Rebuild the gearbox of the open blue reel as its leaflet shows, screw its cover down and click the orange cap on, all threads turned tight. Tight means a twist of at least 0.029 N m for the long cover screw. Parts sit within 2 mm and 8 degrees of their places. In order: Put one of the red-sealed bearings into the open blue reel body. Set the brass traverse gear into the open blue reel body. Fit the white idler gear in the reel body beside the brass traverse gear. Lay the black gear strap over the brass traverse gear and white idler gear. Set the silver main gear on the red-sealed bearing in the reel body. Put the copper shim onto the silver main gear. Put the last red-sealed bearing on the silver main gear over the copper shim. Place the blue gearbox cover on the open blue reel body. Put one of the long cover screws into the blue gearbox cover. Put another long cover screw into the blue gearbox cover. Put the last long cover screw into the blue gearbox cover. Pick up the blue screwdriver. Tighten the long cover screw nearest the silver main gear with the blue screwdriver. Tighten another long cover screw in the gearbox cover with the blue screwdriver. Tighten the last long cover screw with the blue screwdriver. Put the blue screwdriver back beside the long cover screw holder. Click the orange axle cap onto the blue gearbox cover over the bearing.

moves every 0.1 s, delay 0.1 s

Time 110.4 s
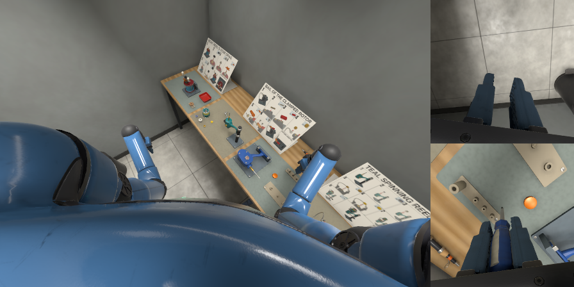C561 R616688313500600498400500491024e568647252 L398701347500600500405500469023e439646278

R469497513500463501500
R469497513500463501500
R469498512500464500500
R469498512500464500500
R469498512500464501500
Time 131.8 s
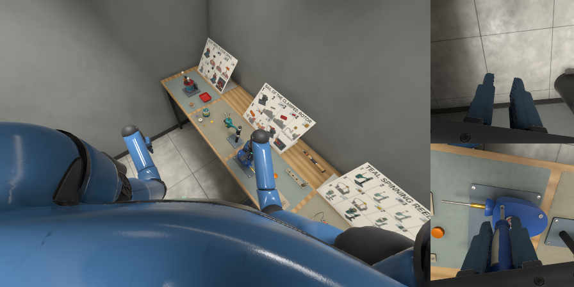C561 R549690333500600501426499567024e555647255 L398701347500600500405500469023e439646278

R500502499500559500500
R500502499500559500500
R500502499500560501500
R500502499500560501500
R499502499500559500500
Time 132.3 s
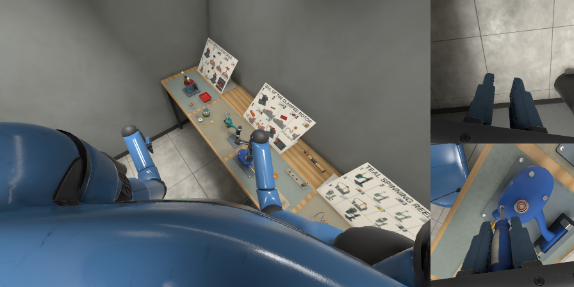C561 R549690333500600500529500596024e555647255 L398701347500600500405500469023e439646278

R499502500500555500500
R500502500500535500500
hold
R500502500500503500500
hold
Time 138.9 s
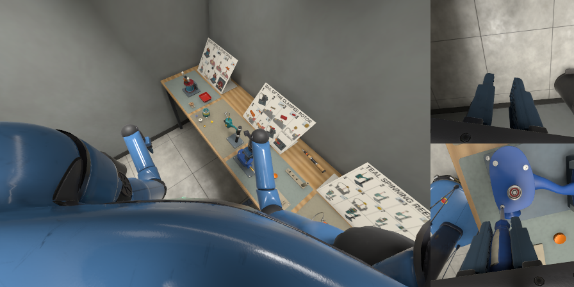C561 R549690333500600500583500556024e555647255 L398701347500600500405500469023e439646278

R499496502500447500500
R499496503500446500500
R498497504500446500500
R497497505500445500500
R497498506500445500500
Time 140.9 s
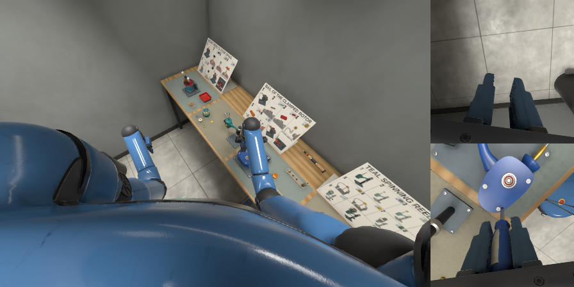C561 R541688347500600500504500400024e552643269 L398701347500600500405500469023e439646278

R497502503500445500500
R498502502500446500500
R499502502500446500500
R499502501500449500500
R500504500501469500500
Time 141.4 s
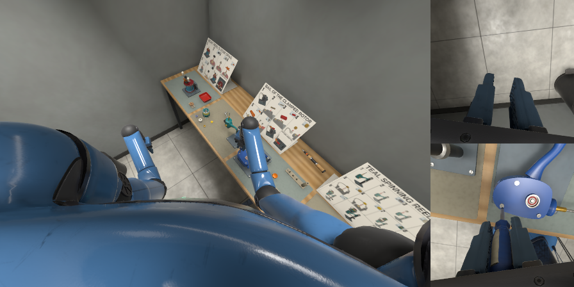C561 R539689349500600500588500453024e551642271 L398701347500600500405500469023e439646278

R500505500501493500500
R500503500500523500500
R500502500500547500500
R500502500500557500500
R500502500500560500500
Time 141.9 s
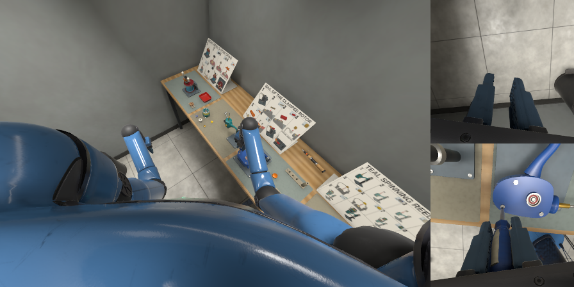C561 R539690350500600501571500430024e551642271 L398701347500600500405500469023e439646279

R501502500500560500500
R501502500500559501500
R501502500500559501500
R501502500499560500500
R501502500499560500500
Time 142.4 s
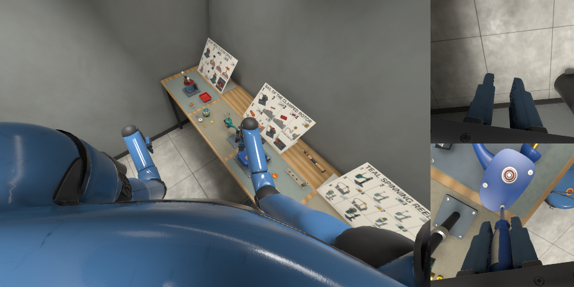C561 R539690350500600501467501406024e551642271 L398701347500600500405500469023e439646279

R501502499500559500500
R501502499500560500500
R501502499500560500500
R500502499500559501500
R500502499500559501500
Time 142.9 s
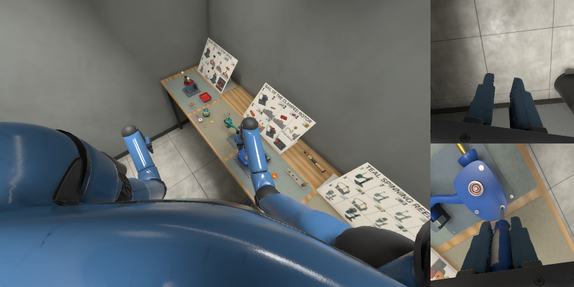C561 R540690350500600501401500489024e551642271 L398701347500600500405500469023e439646279

R500502499499560501500
R500502499499560501500
R500502499500560501500
R500502499500559500500
R500502499500559500500
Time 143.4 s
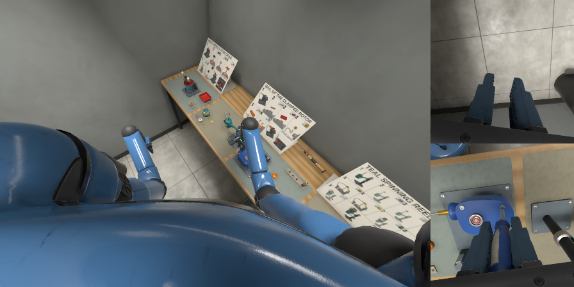C561 R540690350500600500438500578024e551642271 L398701347500600500405500469023e439646278

R500502499500560501500
R500502499500560501500
R499502499500559501500
R499502500500559500500
R499502500500556500500
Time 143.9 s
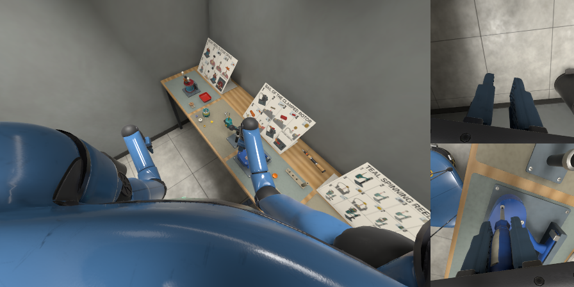C561 R540690349500600500553500585024e551642271 L398701347500600500405500469023e439646278

R500502500500535500500
R500502500500512500500
R500502500500503500500
hold
hold
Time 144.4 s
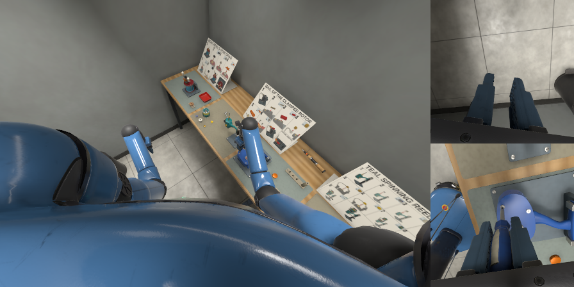C561 R540690349501600500583500556024e551642271 L398701347500600500405500469023e439646279

R500500500
R501498500500496501500
R501497500500476500500
R500498499500454500500
R500499499500444500500
R501499500500441500500
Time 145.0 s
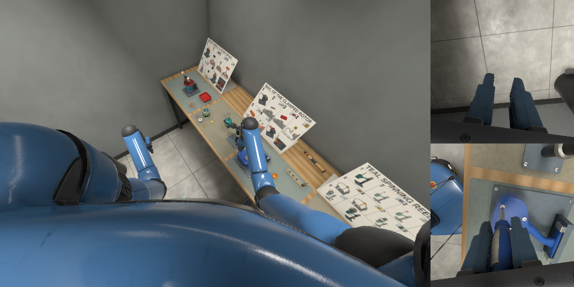C561 R540690349500600500548500588024e551642271 L398701347500600500405500469023e439646278

R500499500500441500500
R500500500500442500500
R500500501500442500500
R500500501500442500500
R500499500500442500500
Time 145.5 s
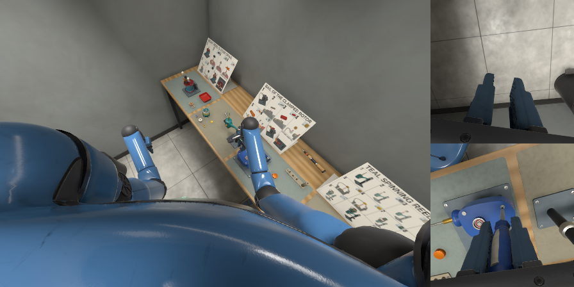C561 R540690349500600500441500581024e551642271 L398701347500600500405500469023e439646278

R500499500500441499500
R500500500500441499500
R500500500500442500500
R500500500500442500500
R500500500500441500500
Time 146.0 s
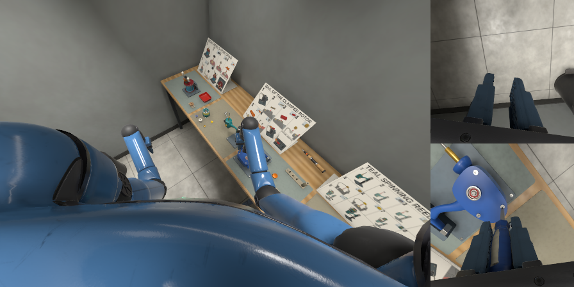C561 R540690350500600500402500483024e551642271 L398701347500600500405500469023e439646278

R499499500500441500500
R499499500500442500500
R500499499500442499500
R500500499500442499500
R500500500500442500500
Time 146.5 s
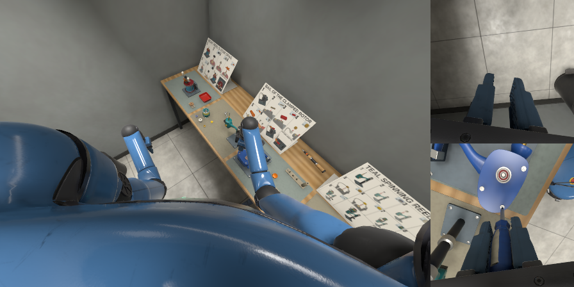C561 R540689349500600500473500404024e551642271 L398701347500600500405500469023e439646278

R500500500500441500500
R500499499500441500500
R500499499500442500500
R500500500500442500500
R500500500500446500500
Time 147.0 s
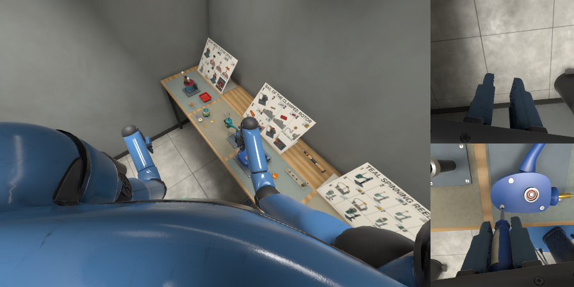C561 R539689349500600500575500434024e551642271 L398701347500600500405500469023e439646278

R500502499500467500500
R500504499500492500500
R500503500500523500500
R500502500500547500500
R500502500500557500500
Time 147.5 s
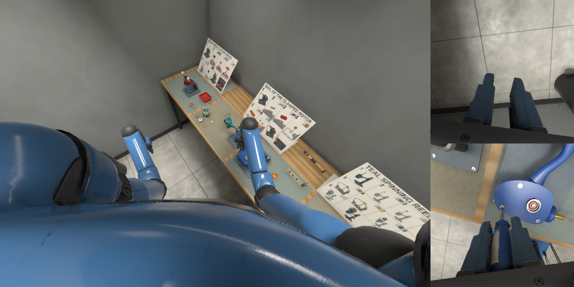C561 R539690350500600500584500446024e551642271 L398701347500600500405500469023e439646279

R500502500500559500500
R501502500500560500500
R501502500500560500500
R501502500500560500500
R501502500500559500500
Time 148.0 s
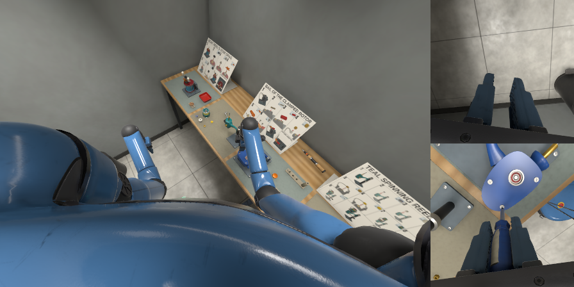C561 R539690350500600500489500401024e551642271 L398701347500600500405500469023e439646278

R501502500500559500500
R501502500500560500500
R501502500500560500500
R501502499500560500500
R501502499500560500500
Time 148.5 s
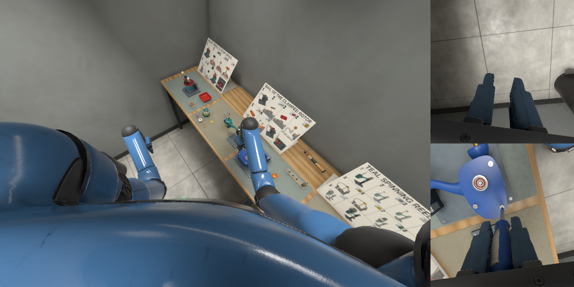C561 R540690350500600501406500467024e551642271 L398701347500600500405500469023e439646278

R501502499499559500500
R501502499499559500500
R501502499500560500500
R500502499500560500500
R500502499500559501500
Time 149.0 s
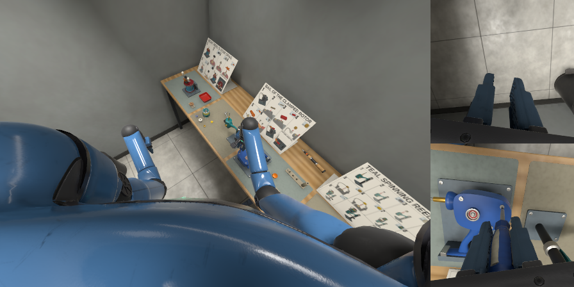C561 R540690350500600500429500571024e551642271 L398701347500600500405500469023e439646278

R500502499500559501500
R500502499500560501500
R500502499500560500500
R499502499500560500500
R499502499500560500500
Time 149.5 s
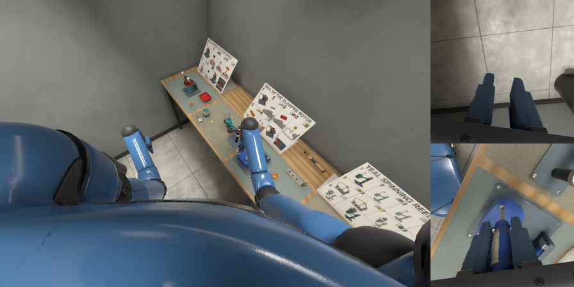C561 R540690349500600501533499594024e551642271 L398701347500600500405500469023e439646279

R500502499500555501500
R500502499500534501500
R500502500500513500500
hold
hold
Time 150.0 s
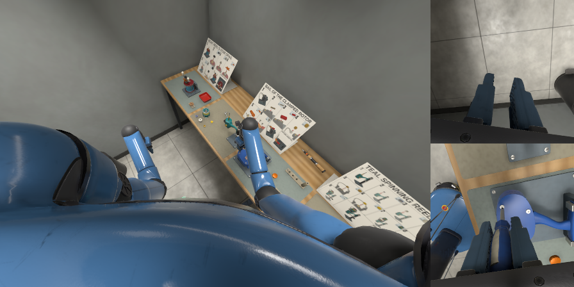C561 R540690349500600500583499556024e551642271 L398701347500600500405500469023e439646279

R500500500
R500498500500497501500
R500497500500476501500
R500498499500453500500
R500499499500443499500
R500499500500442499500
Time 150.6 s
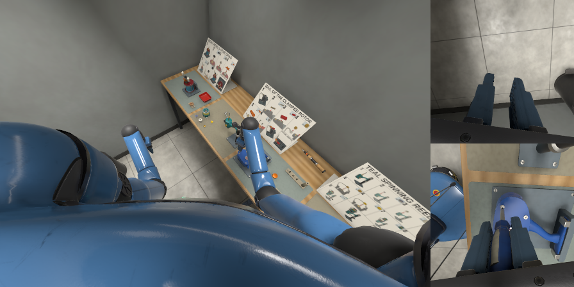C561 R540690349500600500557500582024e551642270 L398701347500600500405500469023e439646278

R500499500500442500500
R500500500499441500500
R501500500500441500500
R501500500500442500500
R500500500500442500500
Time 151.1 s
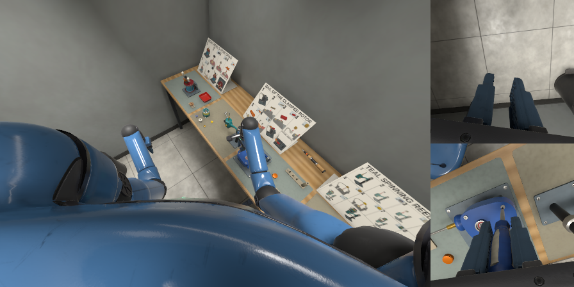C561 R540690349500600500461500592024e551642271 L398701347500600500405500469023e439646278

R499499500500441500500
R500499500500442500500
R500500500500442499500
R500500500500442499500
R500500500500442500500
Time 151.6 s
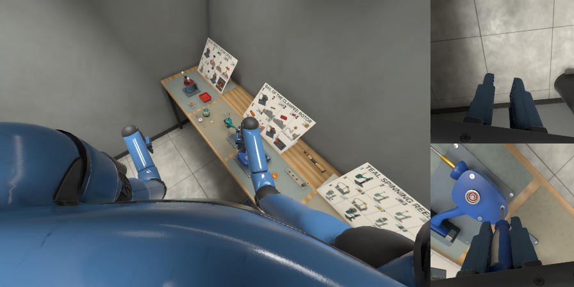C561 R540690349500600500400500494024e551642271 L398701347500600500405500469023e439646278

R500499500500441500500
R500499500500441500500
R500500500500442500500
R500500500500442500500
R500499500500441500500
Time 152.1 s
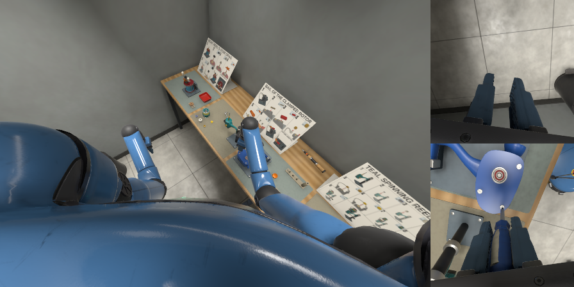C561 R540690349500600500452500412024e551642271 L398701347500600500405500469023e439646278

R500499499500442500500
R500500499500442500500
R500500499500441500500
R500499500501442500500
R500500500501446500500
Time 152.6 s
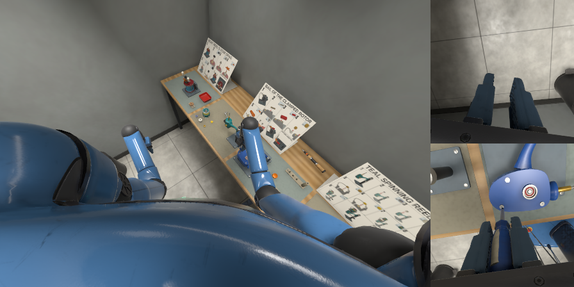C561 R540690349500600500567500426024e551642271 L398701347500600500405500469023e439646278

R500502500500466500500
R500504500500493500500
R500503500500523500500
R500502499500547500500
R500502500500557500500
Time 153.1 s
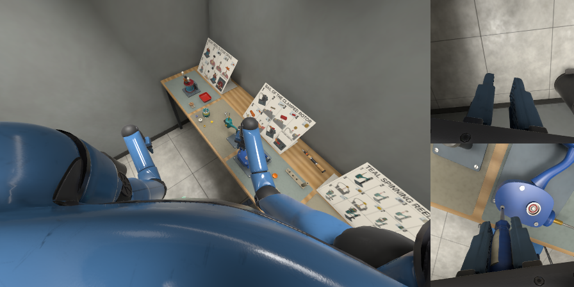C561 R540690350500600500589500455024e551642271 L398701347500600500405500469023e439646279

R500502500499559500500
R500502500500559500500
R500502499500560500500
R500502500500560500500
R500502500500559501500
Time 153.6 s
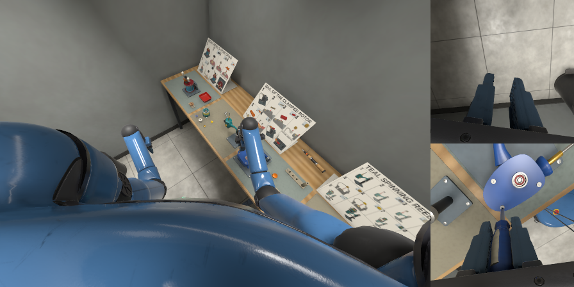C561 R540690350500600500500500400024e551642271 L398701347500600500405500469023e439646278

R501502500500560501500
R501502499500560500500
R500502499500559500500
R500502499500559500500
R500502499500560500500
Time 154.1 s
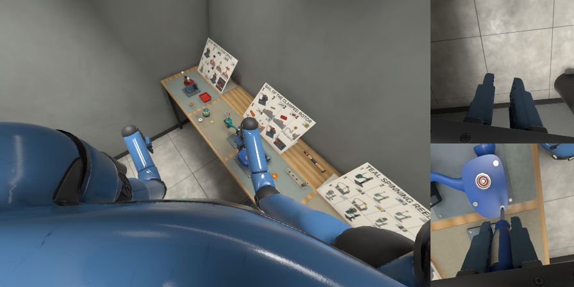C561 R540690350500600501410500456024e551642271 L398701347500600500405500469023e439646278

R500502499500560501500
R501502499500559501500
R500502500499559501500
R500502499499560500500
R500502499500560500500
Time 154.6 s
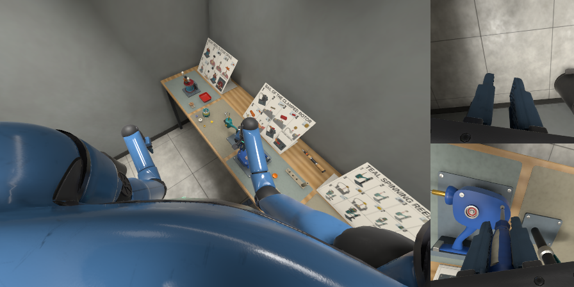C561 R540690350500600500421500562024e551642271 L398701347500600500405500469023e439646279

R500502499500559500500
R500502499500560500500
R500502499500560500500
R500502499500559501500
R500502499500559501500
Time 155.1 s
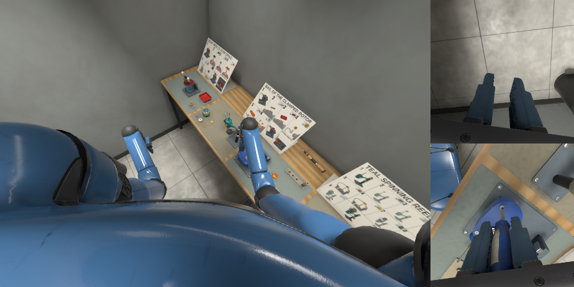C561 R540690350500600500522500597024e551642271 L398701347500600500405500469023e439646279

R500502499500556500500
R500502499500535500500
hold
hold
R500502500499501500500
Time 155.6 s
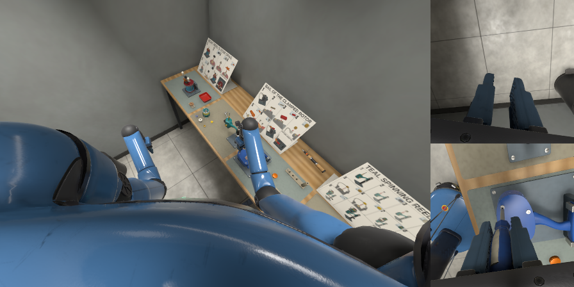C561 R540690349500600501583499556024e551642271 L398701347500600500405500469023e439646278

hold
hold
R500500499
R500498499500497500500
R500497500500476500500
